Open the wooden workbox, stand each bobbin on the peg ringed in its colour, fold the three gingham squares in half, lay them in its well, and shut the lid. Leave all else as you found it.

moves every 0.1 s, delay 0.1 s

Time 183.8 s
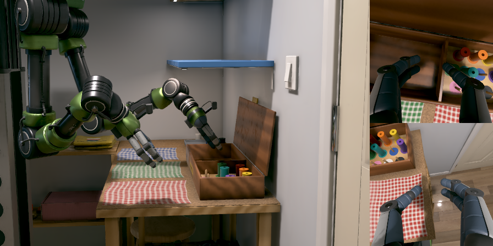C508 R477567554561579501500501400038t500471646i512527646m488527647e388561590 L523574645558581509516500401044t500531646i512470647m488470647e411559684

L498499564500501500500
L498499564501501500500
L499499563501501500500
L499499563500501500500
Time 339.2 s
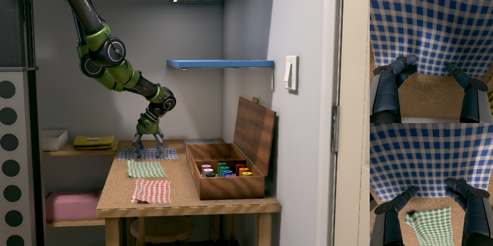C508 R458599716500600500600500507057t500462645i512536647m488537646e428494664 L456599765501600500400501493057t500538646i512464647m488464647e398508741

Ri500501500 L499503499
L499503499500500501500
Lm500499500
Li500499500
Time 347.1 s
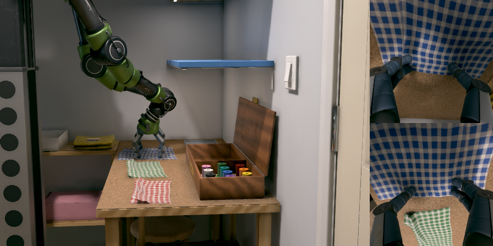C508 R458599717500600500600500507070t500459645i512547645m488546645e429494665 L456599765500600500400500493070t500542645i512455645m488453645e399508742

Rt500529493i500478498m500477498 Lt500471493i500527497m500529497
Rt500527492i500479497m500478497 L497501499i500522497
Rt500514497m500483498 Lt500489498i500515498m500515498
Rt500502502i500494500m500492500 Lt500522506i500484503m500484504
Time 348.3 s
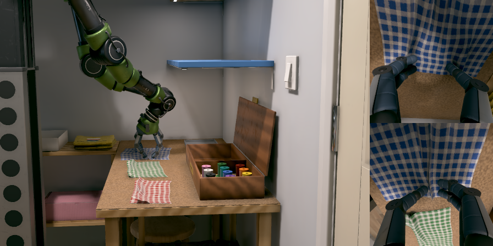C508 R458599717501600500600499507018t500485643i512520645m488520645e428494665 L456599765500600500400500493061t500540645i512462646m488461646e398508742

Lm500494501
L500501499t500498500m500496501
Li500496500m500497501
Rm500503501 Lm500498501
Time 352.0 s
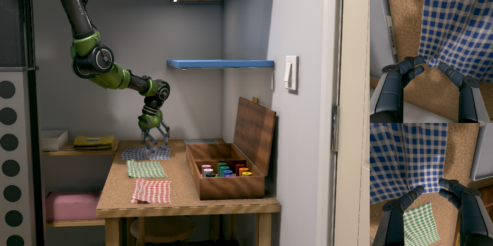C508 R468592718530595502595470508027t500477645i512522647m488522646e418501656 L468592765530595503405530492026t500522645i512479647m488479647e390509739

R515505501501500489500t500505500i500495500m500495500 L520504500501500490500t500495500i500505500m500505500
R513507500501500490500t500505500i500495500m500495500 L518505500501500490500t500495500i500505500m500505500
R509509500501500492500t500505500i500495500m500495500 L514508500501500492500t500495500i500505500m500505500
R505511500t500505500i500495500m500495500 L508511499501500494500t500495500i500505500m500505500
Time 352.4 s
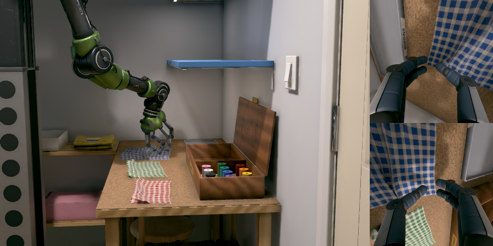C508 R473594718540592503591460508016t500483645i512516647m488516646e417501656 L475593765540592503409540492014t500516645i512484647m488485647e390509739

R502511499t500505500i500495500m500495500 L504512499t500495500i500505500m500505500
R500510499t500505500i500495500m500495500 L501511499t500495500i500505500m500505500
R500507499500500499500t500505500i500495500m500495500 L500508499500500499500t500495500i500505500m500505500
Rt500505500i500495500m500495500 Lt500495500i500505500m500506500
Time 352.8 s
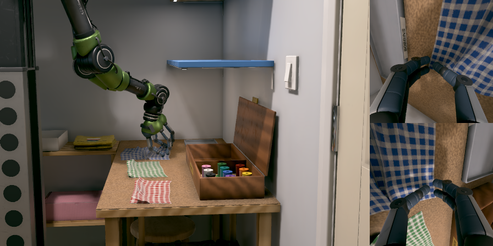C508 R475598718543590503590457508003t500490646i512510647m488510647e418500657 L477597765544590504410544492001t500510645i512491647m488491647e391509739

Rt500505500i500494500m500495500 Lt500495500i500506500m500506500
Rt500505500i500494500m500495500 Lt500495500i500506500m500506500
Rt500505500i500494500m500495500 Lt500495500i500506500m500506500
Rt500505500i500495500m500495500 Lt500496498i500503498m500504498
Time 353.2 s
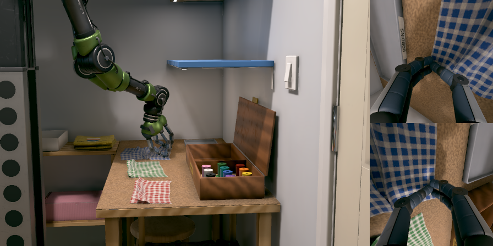C508 R475598719543590503590456508000t500495646i512505647m488505647e418500658 L477598765544590504411544492000t500506646i512495647m488496648e391509739

Rt500505498i500495498m500496498 Lt500487494i500510495m500511495
Rt500500499i500500499m500499499 Lt500500499i500500499m500499499
R499500499t500516491i500486493m500487494 L499500499
R499501499t500525485i500479489m500480490
Rt500527483i500477487m500478488 L499501499t500499499m500501499
R499502499t500497501i500502500m500502500 Lt500490496i500508497m500509497
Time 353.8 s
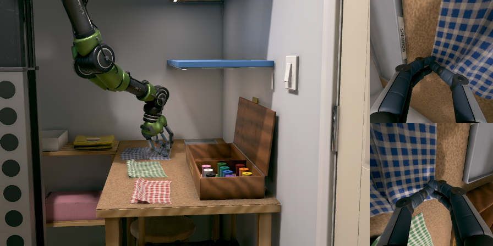C508 R475598719543590503590456508000t500498645i512502647m488502646e419500658 L477598765544590504411544492000t500505646i512496647m488496647e391509739

Rt500495501i500504500 L499501499t500481491i500516493m500516493
R499502499t500495501m500503500 L499501499t500474484i500522488m500522488
Rt500515492i500487494m500488494 L499501499m500522488
R499502499t500523486i500479490m500481490 L499501499i500520489
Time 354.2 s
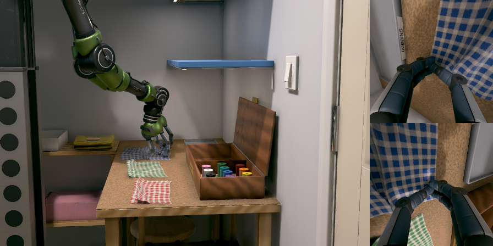C508 R475599718543590503590456508000t500497644i512504646m488504646e419500658 L477599765544590504411544492000t500501644i512498646m488499646e392509739

Rt500524485i500478489m500479489 L499501499t500478486m500520489
R499502499 L499501499t500505502i500497501m500496501
R499502499m500481490 Lt500478486i500519489m500519489
L500501500
hold
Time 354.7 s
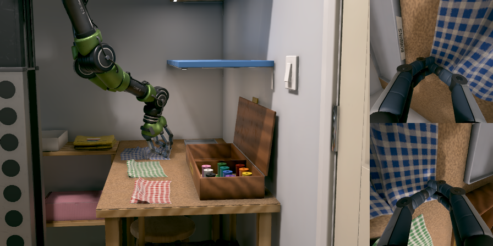C508 R475599719544590504590456508000t500501643i512501646m488501645e419500658 L477599765544590504411544492000t500501644i512498646m488498646e392508739

Lt500479486
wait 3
R500502499
R502501499 L501501500
R505501500 L503500500
R508501500 L506501500
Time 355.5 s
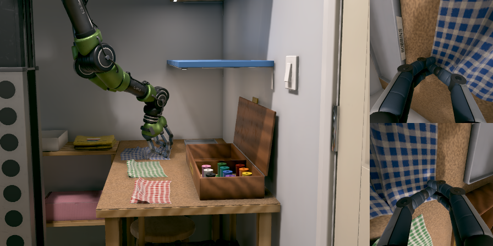C508 R475599719544590504590456508000t500501643i512500646m488500645e419500659 L477599765544590504411544492000t500499643i512500646m488500646e392508740

R511501500 L508500500
R513501500 L510500501
R515501500 L511501501m500518490
R515501500i500484491 L511500500
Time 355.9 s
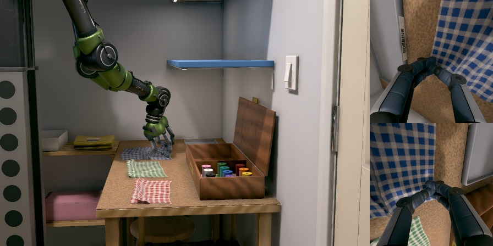C508 R478599719543590504590456508000t500501643i512497644m488500645e422498660 L479599766544590504411544492000t500499643i512500646m488501645e394508740

R514501499 L511500500
R514501500 L511500500
R514501499 L511500500
R515501499 L510500500
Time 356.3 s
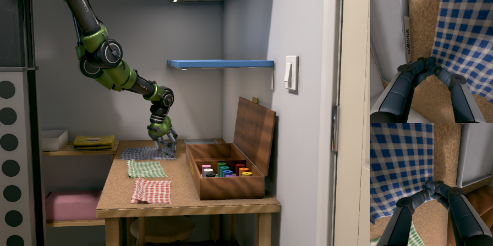C508 R482599719543590504590456508000t500501643i512497644m488500645e425496663 L482599766544590504411544492000t500499643i512500646m488502645e397508741

R514501499 L511501501
R514501499 L510500501
R511501499 L508500500
hold
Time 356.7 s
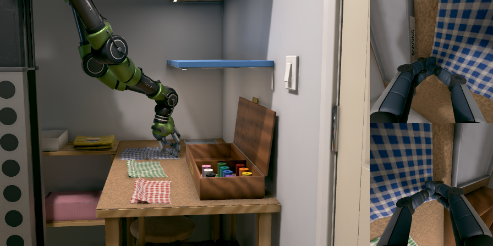C508 R486599720543590504590456508000t500501643i512496644m488500645e430492666 L485599766544590504411544492000t500499643i512500646m488502645e401507742

hold
Rt500521487
hold
hold
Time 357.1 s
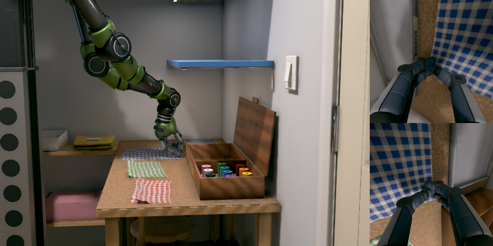C508 R488599720543590504590456508000t500501643i512496644m488500645e432490668 L487599766544590504411544492000t500499643i512500646m488502645e402507742

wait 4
R498494498i500486492 L498493499i500518490
R495487497500500501500t500512492i500494496m500490494 L495486499t500488492i500510494m500508495
R488482497500500504500t500489500i500514501m500511500 L488481499500500504500t500511500i500489500m500487501
R480480496500500508500t500474502i500531502m500528501 L480481498500500508500t500526502i500472501m500476501
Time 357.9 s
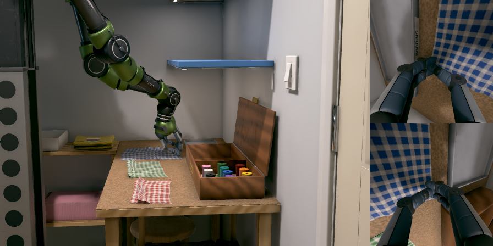C508 R487597720542591504590458508000t500500642i512499644m488503645e429494665 L486596766543590504410543492000t500501643i512498646m488499645e400508742

R469484494499501512500t500469503m500525501 L469485498499501513500t500531503i500475501m500471502
R461489493499501515500m500523501 L460490497499501516500t500526503i500477501m500475502
R457494493498501518500t500485501i500514501 L457493498499501518500
R458497494499501519500 L457497498499502519500m500493500
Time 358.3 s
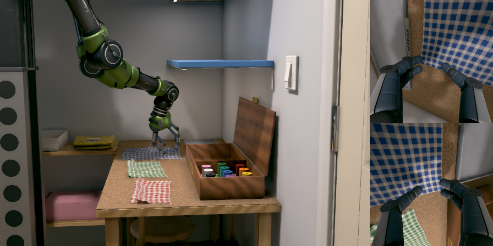C508 R477593718529596502595471507041t500470645i512527646m488530646e424497660 L475593766530595503405530493043t500531646i512470647m488471647e396508741

R460500494499502520500 L460501497499502520500
R464504495499503520500t500499500 L464504497499502521500
R471506496499502518500 L471506497499502519500
R478507497499502515500 L479507498499502515500
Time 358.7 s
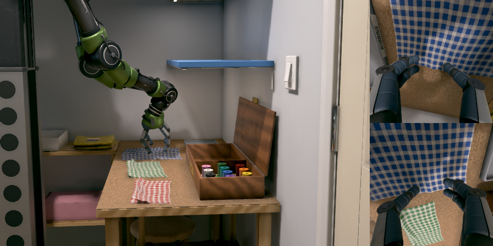C508 R466594717511599501599489506048t500467645i512532647m488532646e424498660 L464593765511599501401511494048t500533646i512468647m488468647e397508741

R486505497 L487505499499501510500
R492502498500501506500
L496500499
R498500499500500501500
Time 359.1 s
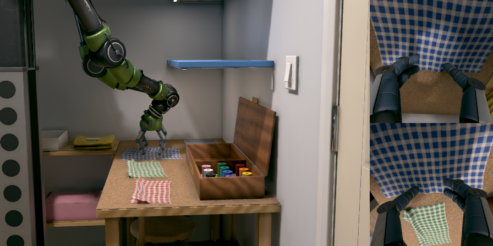C508 R461595716500600500600500504048t500467645i512532647m488532646e428495663 L460595765500600500400500495048t500533646i512468647m488468647e400507742

hold
hold
R499499499
hold
hold
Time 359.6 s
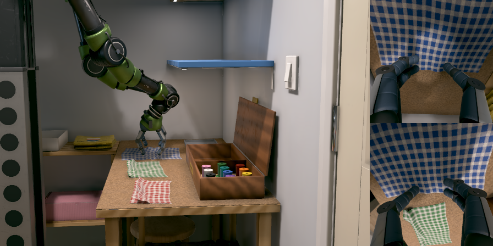C508 R461595716500600500600500504048t500467645i512532647m488532646e428495663 L460595765500600500400500495048t500533646i512468647m488468647e400507742

hold
R496503500 L496503498
R493506501 L493507498
R493508501 L493509498
R495507500 L495508498
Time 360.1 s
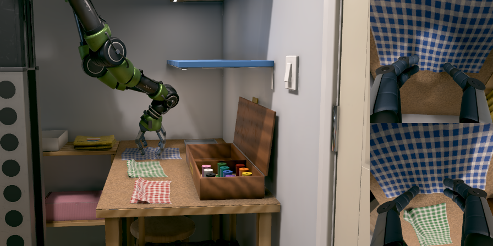C508 R461596716500600500600500504048t500467645i512532647m488532646e428495663 L459596765500600500400500495048t500533646i512468647m488468647e400507742

hold
hold
L499500499
hold
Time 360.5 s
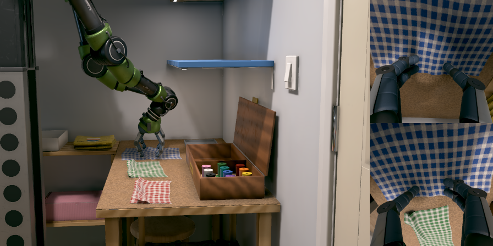C508 R460598717500600500600500504048t500467645i512532647m488532646e429494665 L458598764500600500400500495048t500533646i512468647m488468647e400507742

hold
R499500499 L499500499
R499501499 L499501499
R499501499
R499502499 L499502499
L499502499
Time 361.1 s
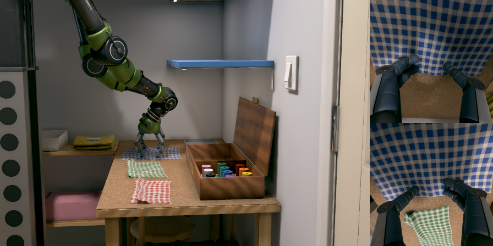C508 R460598717500600500600500504048t500467645i512532647m488532646e429493665 L458599764500600500400500495048t500533646i512468647m488468647e400507742

R499502499 L499502499
R499502499
hold
hold
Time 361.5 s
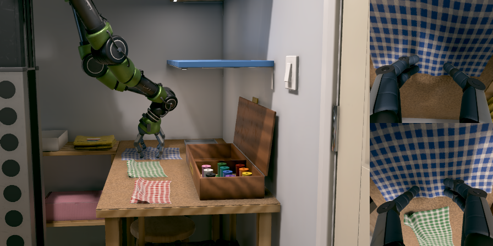C508 R460599717500600500600500504048t500467645i512532647m488532646e430493666 L458599764500600500400500495047t500533646i512468647m488468647e400507742

hold
Lt500500499m500499500
Rm500500501
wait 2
Rt500505500i500495500m500495500 Lt500496500i500505500m500504500
R499501499
Lt500496500
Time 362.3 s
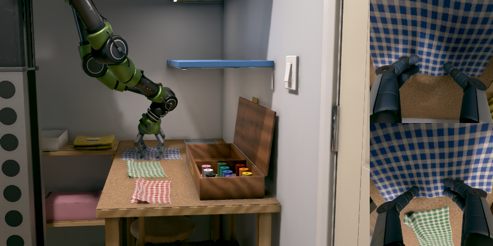C508 R460599717500600500600500504047t500467645i512531646m488531647e430493666 L458599764501600500400501495046t500532645i512469646m488469646e400507742

R498500499t500505500i500495500m500495500 Lt500496500i500505500m500504500
Rt500505500i500495500m500495500 Lm500504500
Rt500505500i500495500m500495500 Lt500496500i500505500m500504500
R499501498t500505500i500495500m500495500 Lt500496500i500505500m500504500
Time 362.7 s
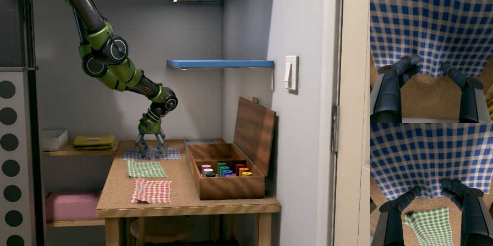C508 R460599717500600500600500504037t500472645i512526646m488527647e429493666 L458599764501600500400501495038t500527645i512472646m488472646e400507742

R499501498t500505500i500495500m500495500 Li500505500m500504500
Rt500505500i500495500m500495500 Lt500496500i500505500m500504500
Rt500505500i500495500m500495500 Li500505500m500504500
Rt500505500i500495500m500495500 Lt500497500i500505500m500504500
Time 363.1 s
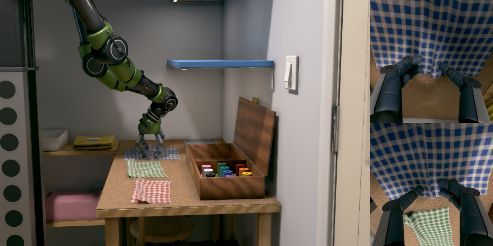C508 R460599717500600500600500504027t500477646i512520647m488522647e430493666 L458599764501600500400501495030t500522645i512476647m488475646e400507742

Rt500505500i500495500m500495500 Lt500496500i500505500m500504500
Rt500505500i500495500m500495500 Li500505500m500504500
Rt500506500i500495500m500495500 Lt500496501i500505500m500504501
Rt500506500i500495500m500495500 Lt500497501i500505500m500504501
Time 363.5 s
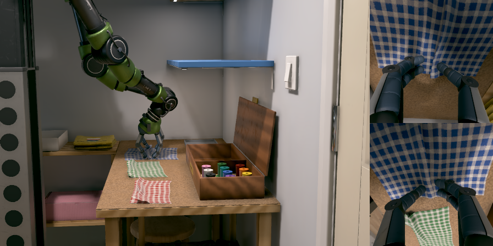C508 R459599717500600500600500504018t500481646i512514647m488518647e430493666 L458599764501600500400501495022t500518645i512479647m488479646e400507742

Rt500501500i500495500m500495500 Lt500496500i500505500m500505500
Ri500495500m500495500 Lt500495500i500505500m500506500
Ri500495500m500495500 Lt500495500i500505500m500501500
Rt500499500i500494500m500494500 Lt500495500i500505500
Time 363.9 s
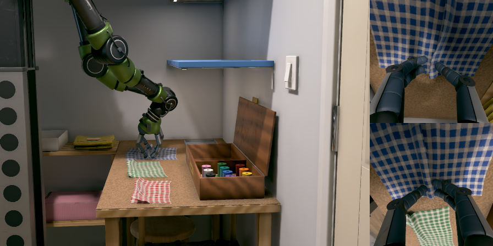C508 R459599717500600500600500504011t500483646i512509647m488513647e430493666 L458599764501600500400501495015t500515645i512484647m488480647e400507742

R499501499i500494500m500494500 Lt500495500i500505500
Ri500494500m500494500 Lt500494500i500505500
Ri500495499m500494499 L498501499t500494500i500506500
Rm500493499 Lt500494500i500506500
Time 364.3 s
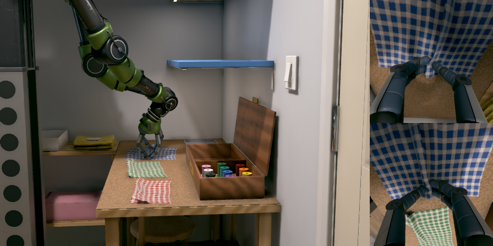C508 R460599717500600500600500504008t500481646i512504647m488508647e430493666 L458599764501600500400501495007t500509646i512489647m488480647e400507742

Rt500502499i500498499m500499499 Lt500494500i500506500
Rt500511496i500491496m500493497 Lt500495499i500507499
Rt500521491i500483492m500487493 Lt500489495i500510496m500509498
R498500499t500525487i500479488m500482490 Lt500480488i500518491m500517494
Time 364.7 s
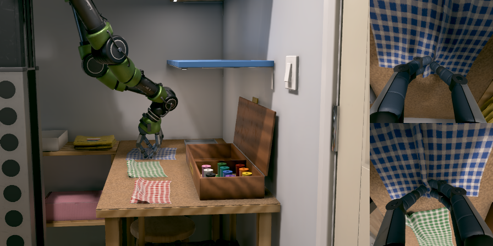C508 R460599717500600500600500504001t500484645i512502647m488502646e430493666 L458598764501600500400501495001t500505647i512492648m488480647e400507742

Ri500482490 Lt500473482i500524487m500522491
R499500499 Lm500516493
R499501499t500519490 Lt500476485m500513494
R499502499 L497501499t500477485
